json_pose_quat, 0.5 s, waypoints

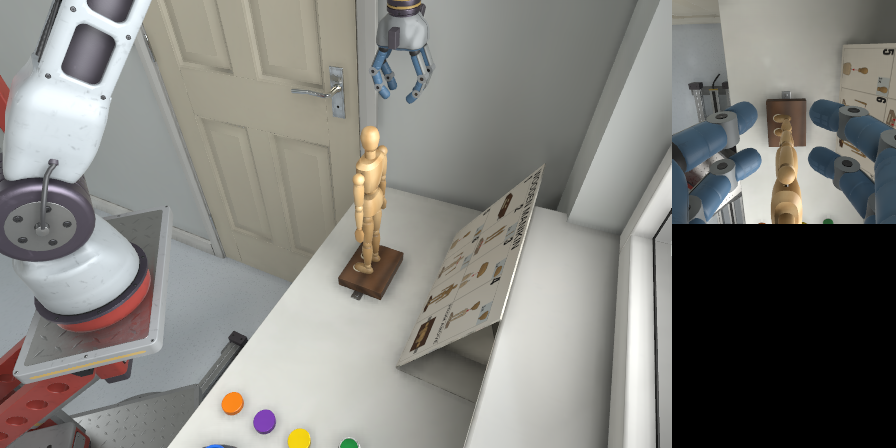R 850 214 404, 4 6 -100, 74 -67 -1, 34, tips 18 -25 147, 18 25 147, -18 25 147, -18 -25 146. Base. Camera 557 -535 774, 13 73 -67, 97 -23 -7
{"arm": {"position": [0.850, 0.214, 0.404], "rotation": [0.018, -0.913, -0.407, -0.028], "gripper": 0.034, "thumb": [0.018, -0.025, 0.147], "index": [0.018, 0.025, 0.147], "middle": [-0.018, 0.025, 0.147], "ring": [-0.018, -0.025, 0.146]}, "base": [0.000, 0.000, 0.000]}

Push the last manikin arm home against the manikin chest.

{"done": true}
